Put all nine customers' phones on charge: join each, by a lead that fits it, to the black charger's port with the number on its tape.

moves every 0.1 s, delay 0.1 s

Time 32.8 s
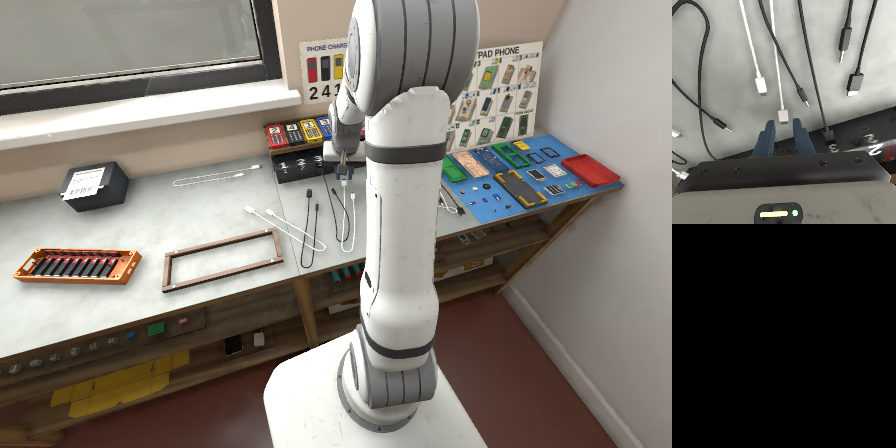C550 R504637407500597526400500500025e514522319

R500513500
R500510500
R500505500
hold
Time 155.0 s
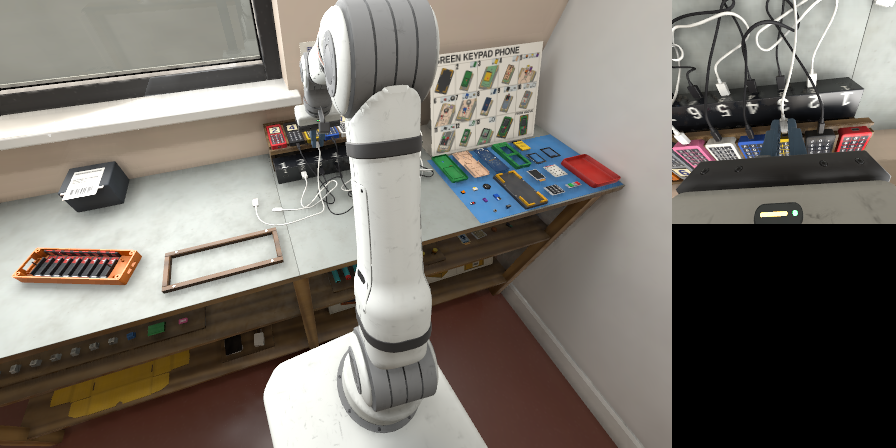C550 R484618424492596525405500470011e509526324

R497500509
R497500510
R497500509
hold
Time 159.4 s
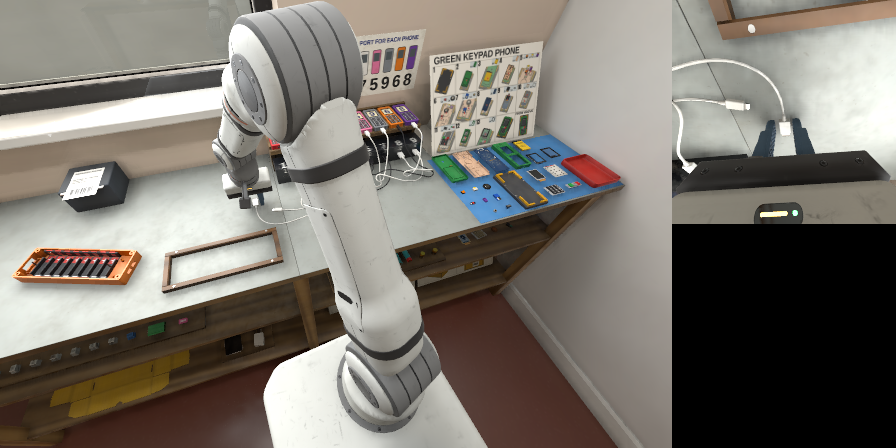C550 R441643386493597525404500471024e490526315

hold
R500501500500500500476
hold
hold
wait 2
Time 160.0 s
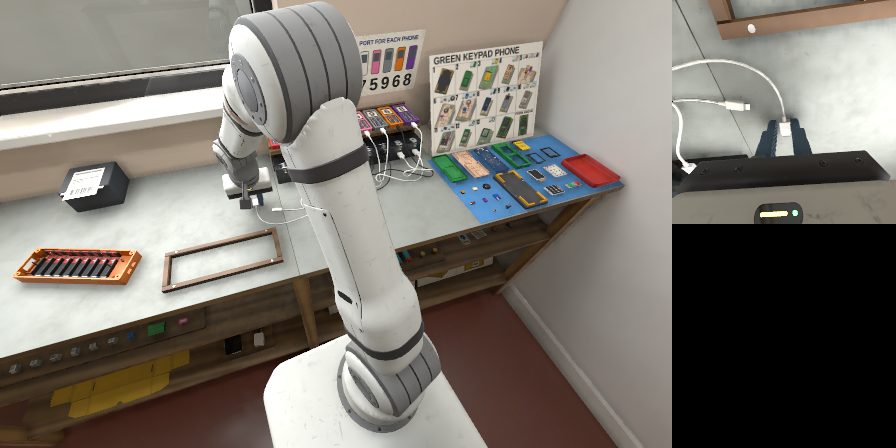C550 R441643386492597525404500471016e490526315

hold
hold
hold
R500487499
R502473500
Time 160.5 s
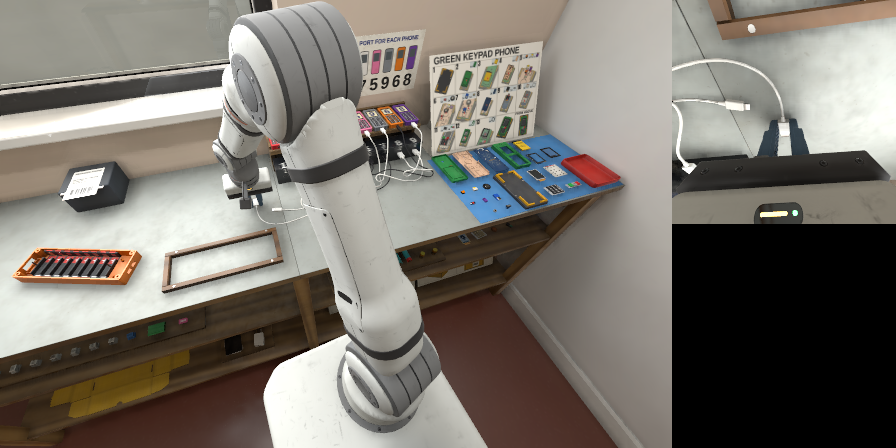C550 R441643386492597525404500471015e490526315

R514463503
R528467506500499500500
R541481512
R547497517
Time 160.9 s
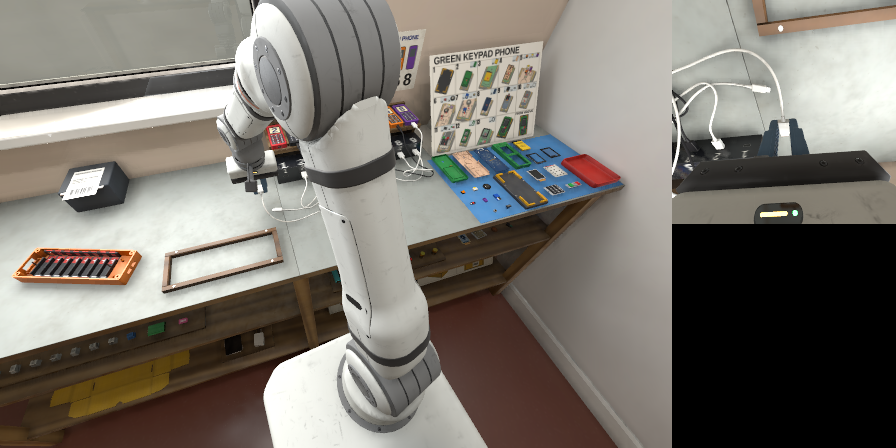C550 R448629388492596525405500470015e496522309

R541511524
R530516527
R513516526
R502514521
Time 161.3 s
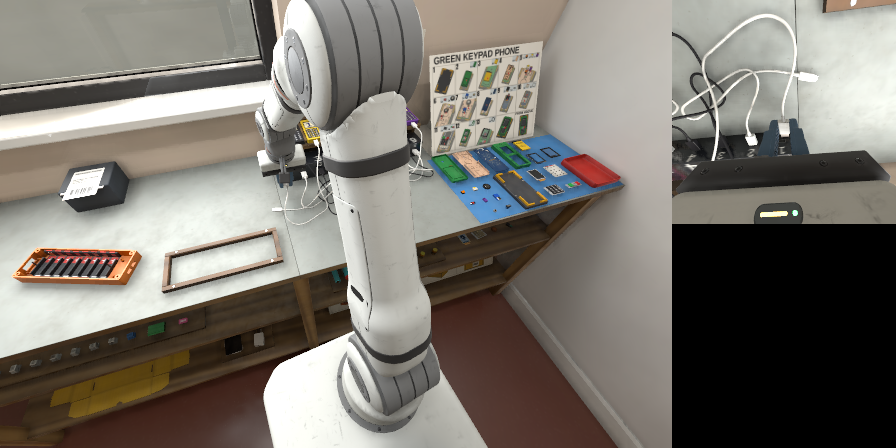C550 R463634398492597525405500470015e502522313

R498508512
R499503504
hold
hold
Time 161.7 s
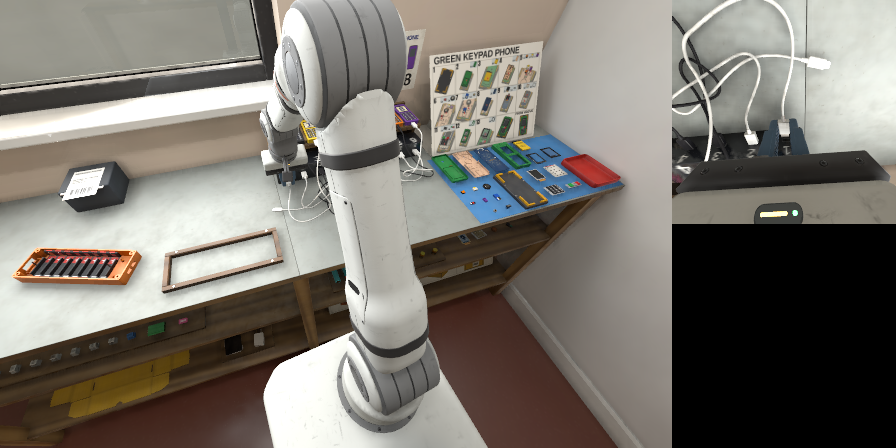C550 R463636402492596525405500470015e500525319

hold
hold
R498499504
R497499508
R496500510
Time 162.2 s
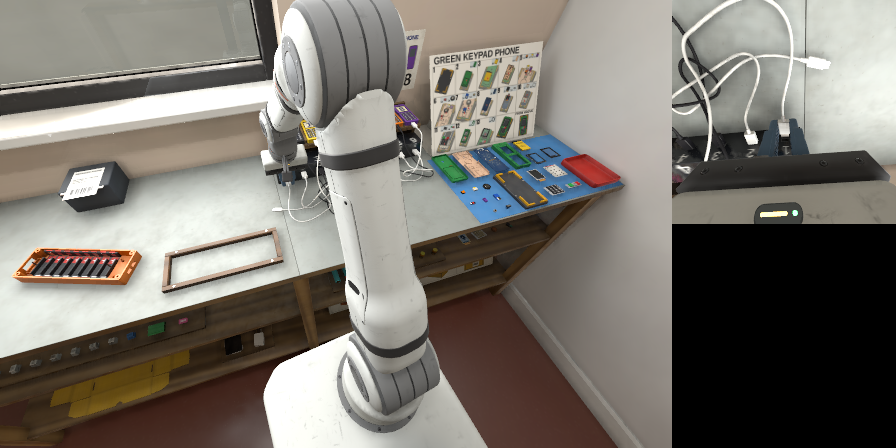C550 R462636402492596525405500470015e500525319

R497501509
R497499510
R496499511
R496499510
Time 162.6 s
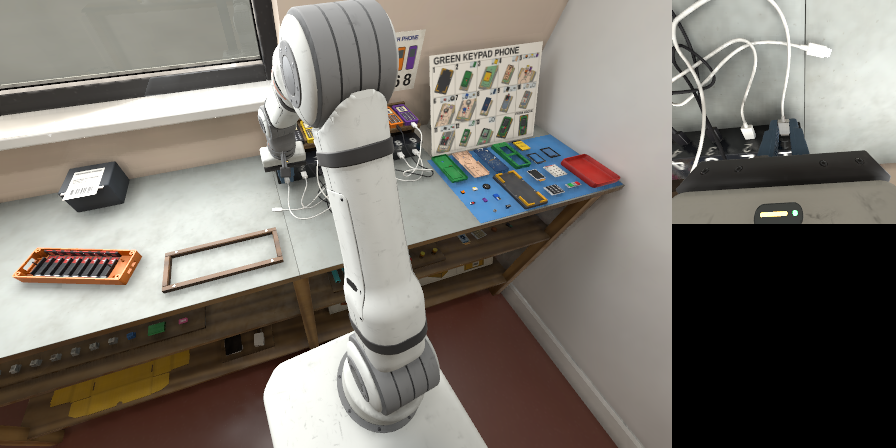C550 R461637406493597524405500470015e499526322

hold
hold
R499499502
R501500499
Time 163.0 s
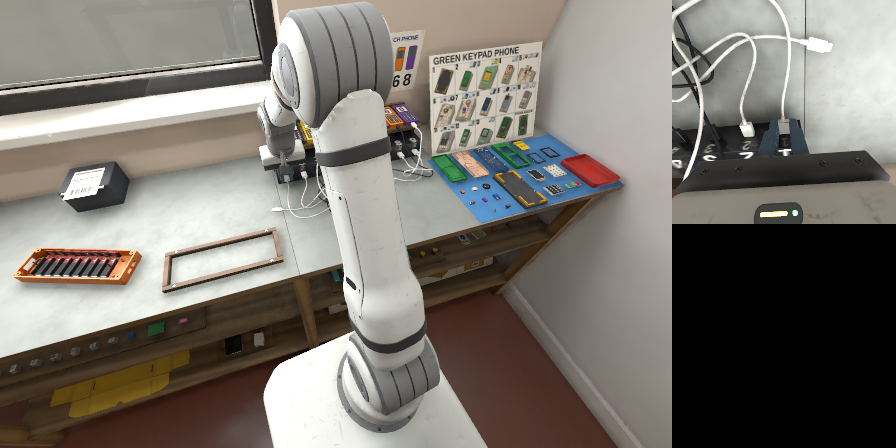C550 R461637407493597523405500470015e498527323

R501500498
hold
hold
R501499498500500500514
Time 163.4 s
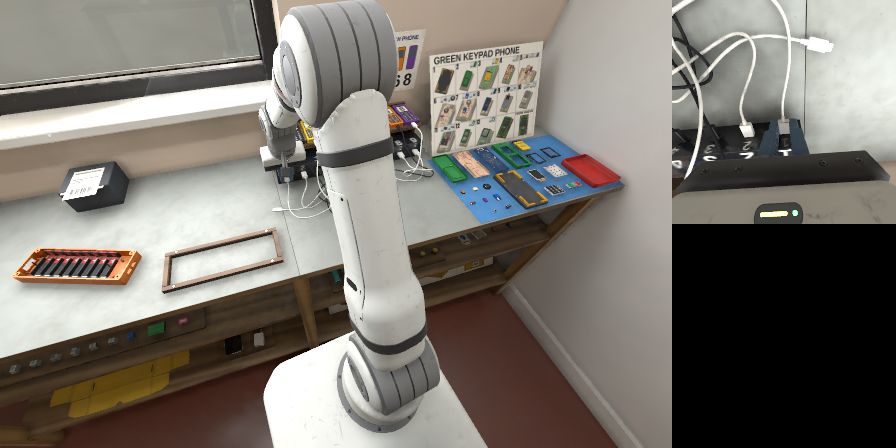C550 R461637406492596525405500470015e499526322

R501499498500500500510
hold
hold
R500494498499499499500
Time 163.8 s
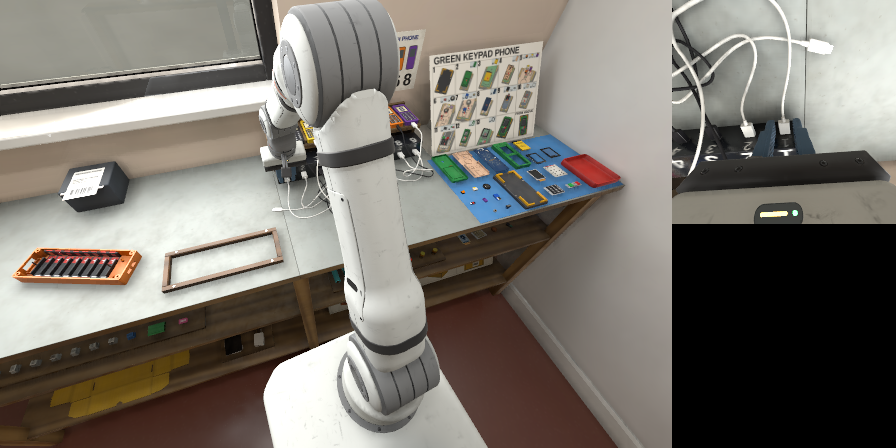C550 R461637406492596526405500470025e499526321

R501481495499497499500
R500475489500489500500
R498481483500478500500
R497491479500469500500
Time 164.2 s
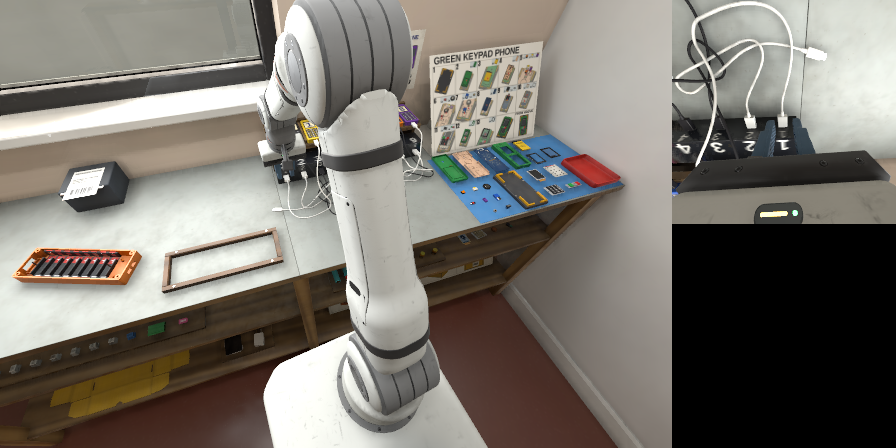C550 R461630403489596524408500460025e501524318

R496496478500465500500
R497496477500464500497
R496497476499464500500
R497497476499464500500
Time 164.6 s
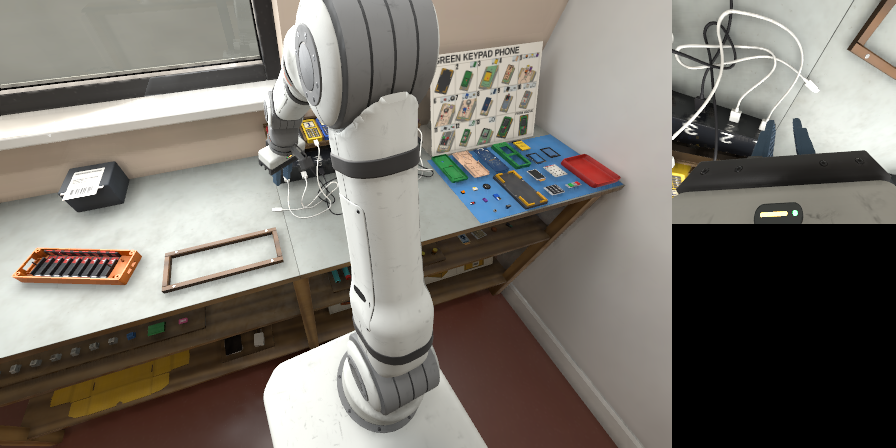C550 R460627394479596517438500421025e504521312

R497497477500464500500
R498499477500465500500
R498504478500467499500
R498511483500474499500
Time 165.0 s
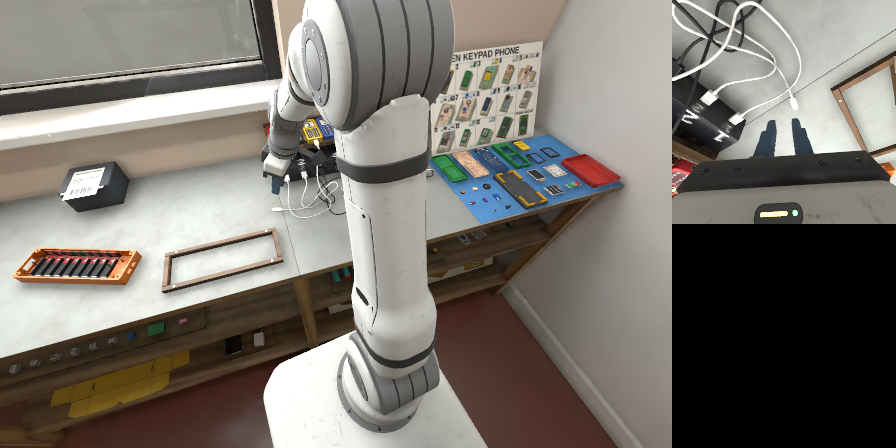C550 R459627384474597504483500401022e506520309

R499518491500485500500
R500518497
R500510499500499500500
hold
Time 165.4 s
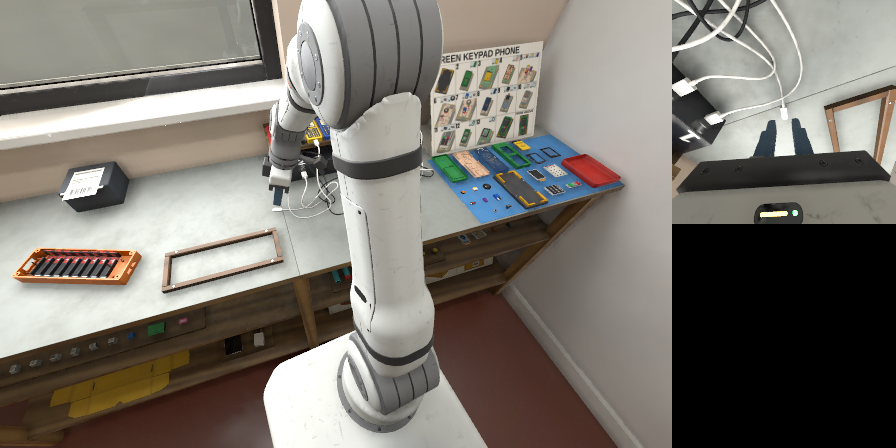C550 R458633380474597500502500400022e504521311

hold
hold
hold
R499509500
R498517500
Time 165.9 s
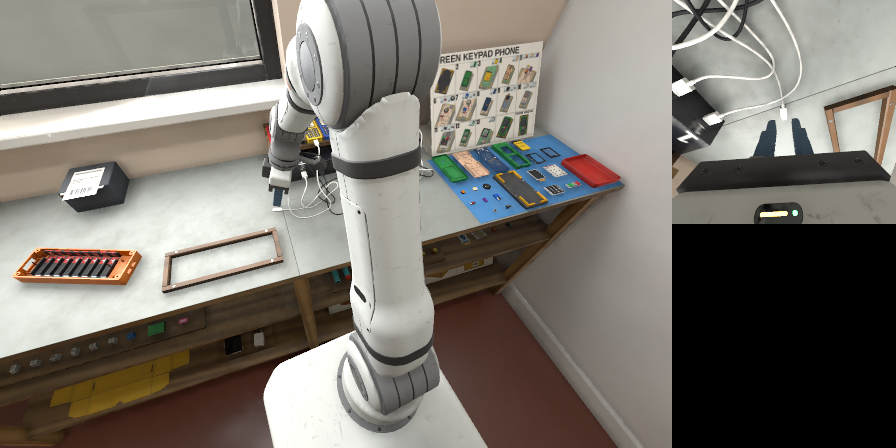C550 R458633381474597500502501400022e504521312

R498521500499500500500
R500518500
R500514500
R500509500
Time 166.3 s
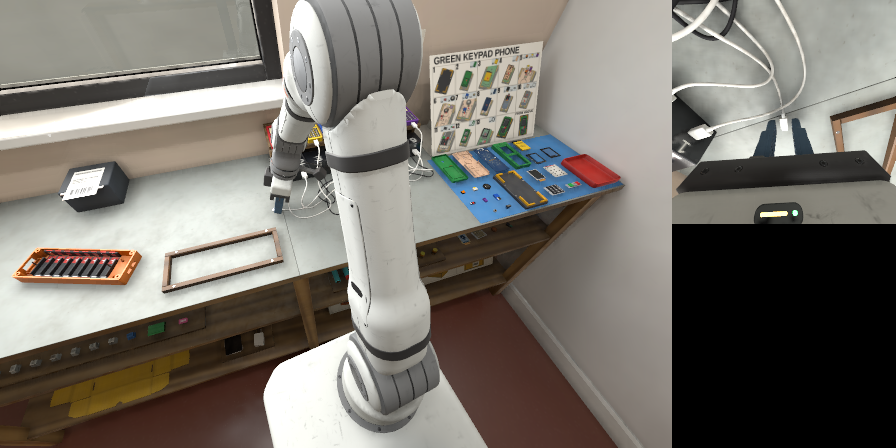C550 R458641380474597499502500400022e502523316

R500504500
hold
hold
R500502500500500500478
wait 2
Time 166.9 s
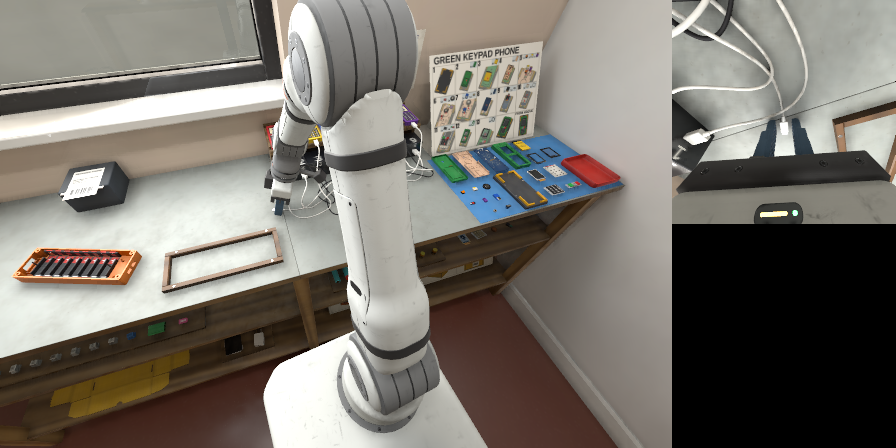C550 R458643381474597499502500400021e502523317

hold
hold
hold
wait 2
R503487501500504500500
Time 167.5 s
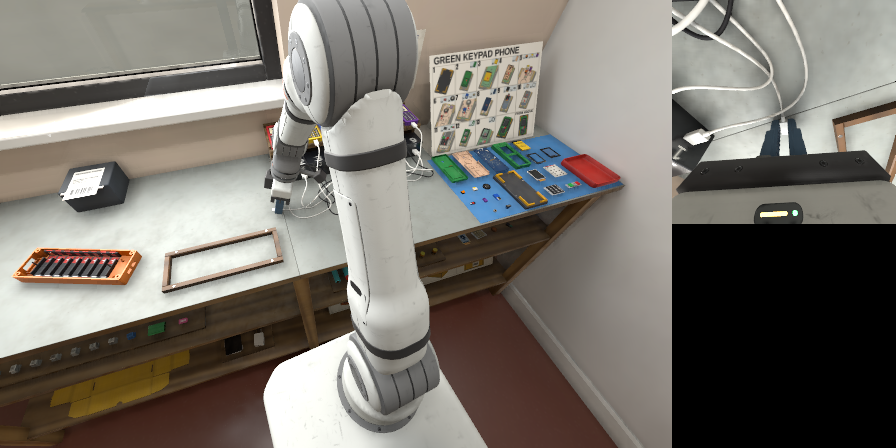C550 R458643381474597499502500400011e502523317

R506473502500510500500
R506462506501520500500
R505463510500529500500
R503467513500535500500
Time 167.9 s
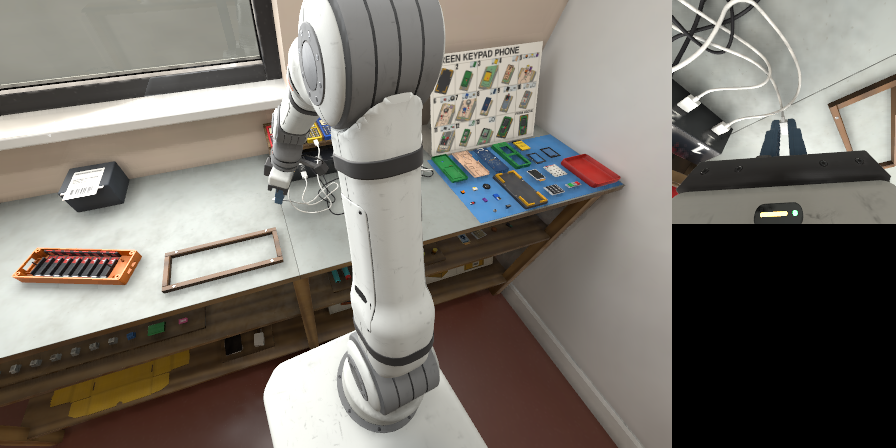C550 R459632382474597505482500402011e505520311

R503471515500537500500
R502473517500538500500
R502475521500539500500
R502478530500539500500
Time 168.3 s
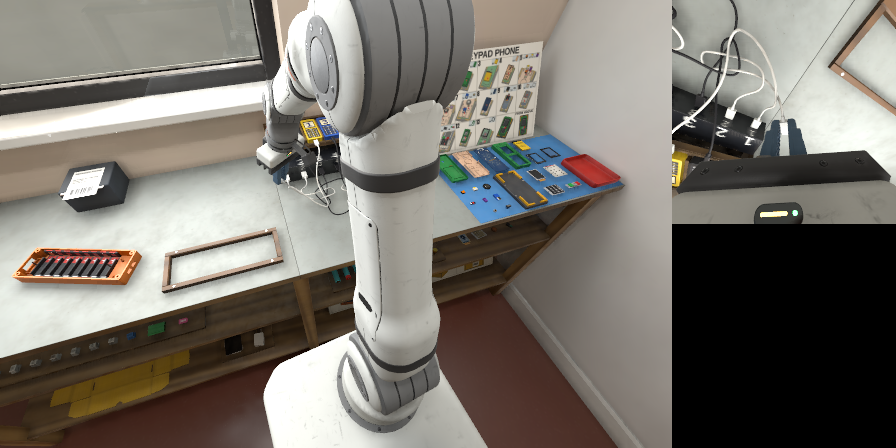C550 R461620389480597517435500424011e507518305

R501483539500537500500
R499493544500531500500
R497502543501523500500
R496508534501513500500
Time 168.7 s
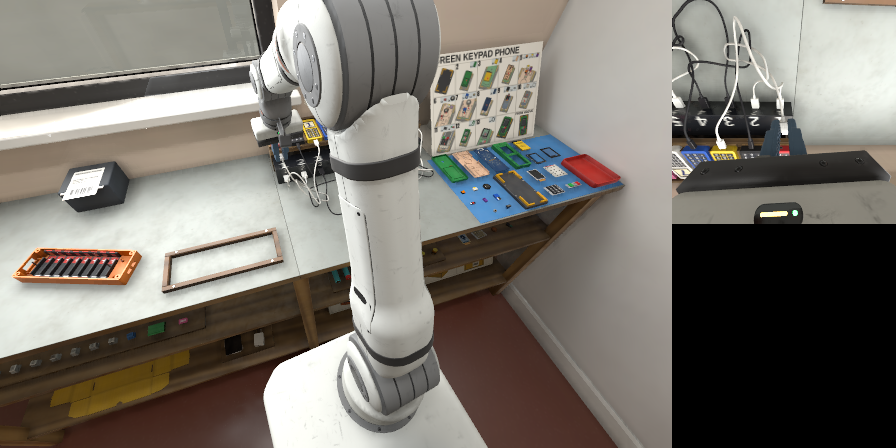C550 R460615405490597523407500462011e504520311

R495510524
R497507512
hold
R500500500
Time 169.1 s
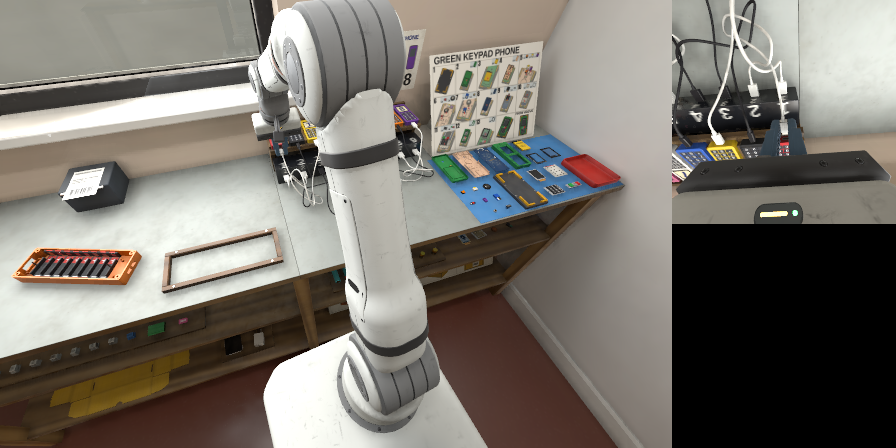C550 R459618413492597525405500469011e500525320

R500499499500501500500
hold
hold
R499500501
R498501504
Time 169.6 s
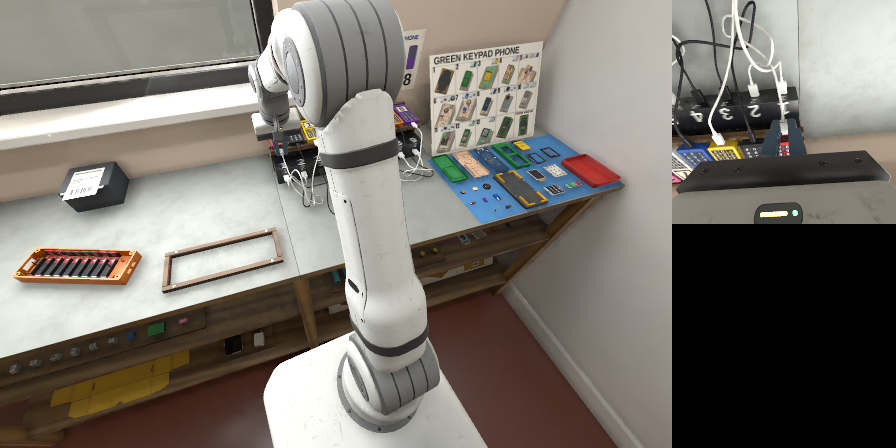C550 R459618413493597525405500470011e500525320

R497501507
R497500509
R497500509
R497500509
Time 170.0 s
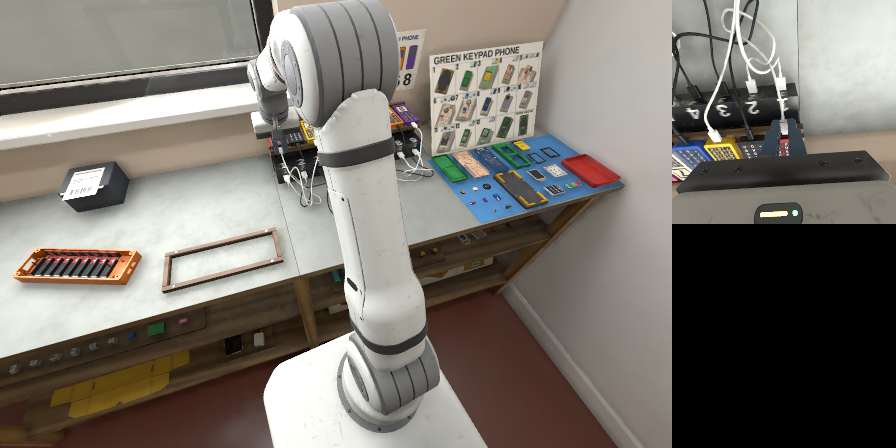C550 R458618415493597525405500470011e499526322

R497500509
R498499508
hold
hold
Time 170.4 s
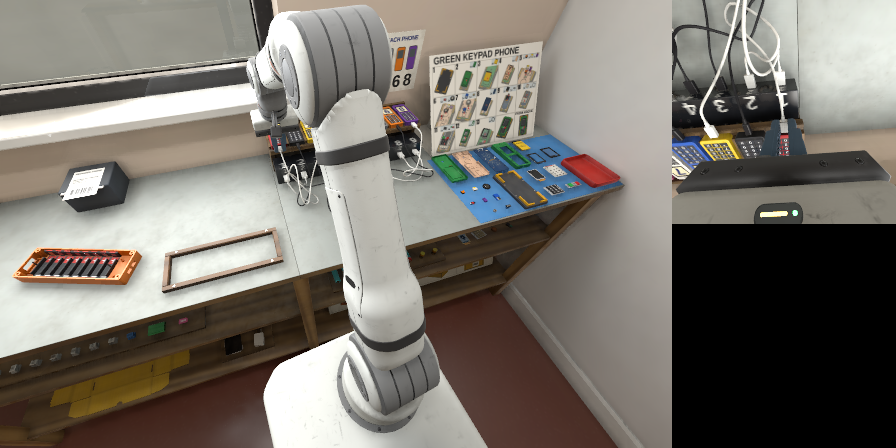C550 R457618418493597523405500470011e498528325

hold
R500500501
R500500499
R501499498
